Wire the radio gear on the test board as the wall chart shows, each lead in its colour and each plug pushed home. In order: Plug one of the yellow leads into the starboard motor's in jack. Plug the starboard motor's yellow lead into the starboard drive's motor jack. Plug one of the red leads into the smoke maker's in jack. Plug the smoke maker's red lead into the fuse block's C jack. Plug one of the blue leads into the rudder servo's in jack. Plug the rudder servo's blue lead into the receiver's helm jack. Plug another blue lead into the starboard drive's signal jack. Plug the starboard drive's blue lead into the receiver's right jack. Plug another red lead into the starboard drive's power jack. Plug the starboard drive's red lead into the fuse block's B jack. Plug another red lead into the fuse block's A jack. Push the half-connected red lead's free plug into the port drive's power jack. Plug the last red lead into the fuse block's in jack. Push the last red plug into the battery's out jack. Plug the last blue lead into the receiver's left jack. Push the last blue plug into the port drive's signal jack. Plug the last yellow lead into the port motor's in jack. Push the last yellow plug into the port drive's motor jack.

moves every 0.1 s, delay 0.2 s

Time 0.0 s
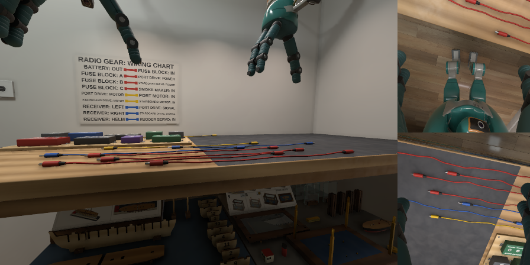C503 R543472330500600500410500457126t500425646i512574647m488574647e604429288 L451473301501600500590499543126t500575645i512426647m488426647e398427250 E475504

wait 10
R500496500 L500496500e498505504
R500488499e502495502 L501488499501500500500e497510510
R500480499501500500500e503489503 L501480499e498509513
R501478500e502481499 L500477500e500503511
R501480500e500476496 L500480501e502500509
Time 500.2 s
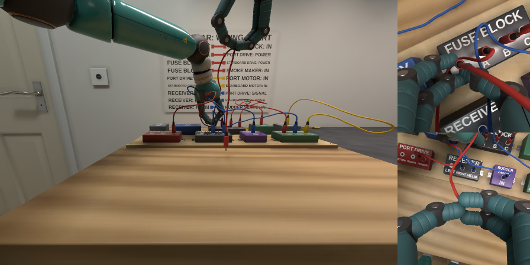C512 R521471334486590541596503526000t500493629i512503630m488503631e598427286 L514517379526591533587493451000t500503643i512485646m488501644e444461309 E500513

L500509500
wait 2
L500510500
hold
L500509500
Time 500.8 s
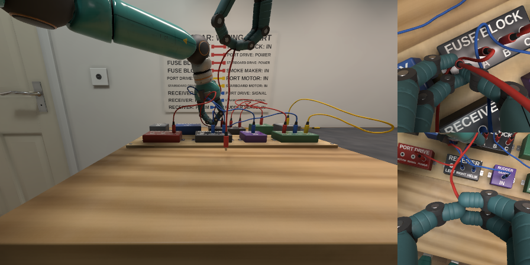C512 R521471334486590541596503526000t500493629i512503630m488503631e598427286 L514518379526591533587493451000t500503643i512485646m488501644e444461310 E500513

L500507499
L500504499
L500502500
L500500500
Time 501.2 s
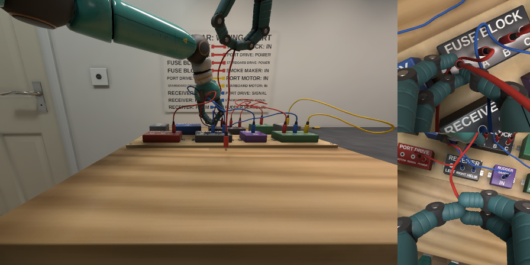C512 R521471335486590541596503526000t500493629i512503630m488503631e598427286 L514517379526591533587493451000t500503643i512485646m488501644e444461309 E500513

L500500500
L500500500
hold
hold
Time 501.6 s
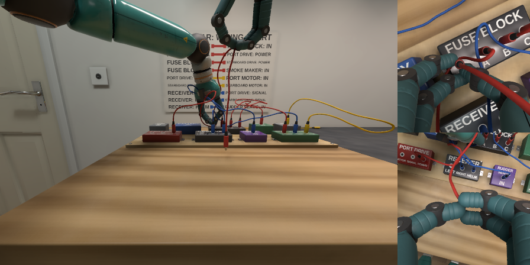C512 R521471334486590541596503526000t500493629i512503630m488503631e598427285 L514517378525591532587493451000t500503643i512485646m488501644e444461309 E500513

L501503499
L501505499
L502507498
L502509498
L501509498
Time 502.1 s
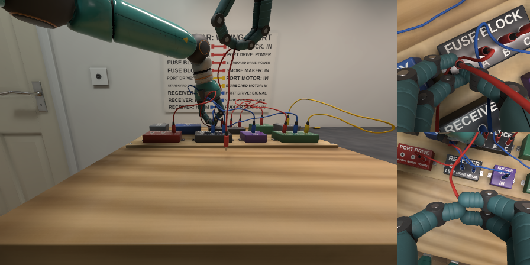C512 R521471334486590541596503526000t500493629i512503630m488503631e598427285 L514517378526591533587493451000t500503643i512485646m488501644e444461309 E500513

hold
hold
L500508500
hold
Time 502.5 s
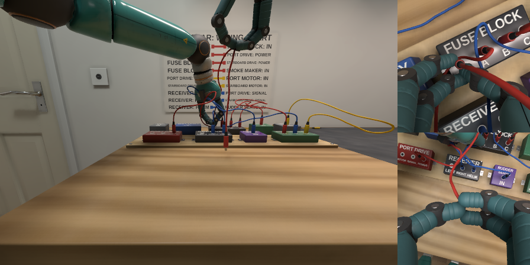C512 R521471334486590541596503526000t500493629i512503630m488503631e598427286 L514518378526591534587493451000t500503643i512485646m488501644e444461309 E500513

L500509501
L499509501
hold
hold
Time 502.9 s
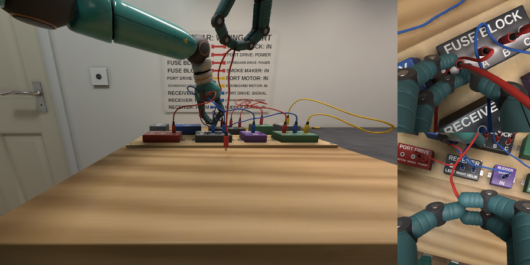C512 R521471334486590541596503526000t500493629i512503630m488503631e598427286 L514518379526591533587493451000t500503643i512485646m488501644e444461310 E500513

L500508500
hold
hold
L500509500
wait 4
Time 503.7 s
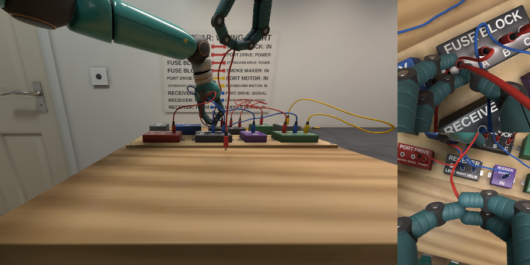C512 R521471334486590541596503526000t500493629i512503630m488503631e598427286 L514518379526591533587493451000t500503643i512485646m488501644e444461310 E500513

hold
L500507500
L500504500
L500502500
L500500500
L500499500
hold
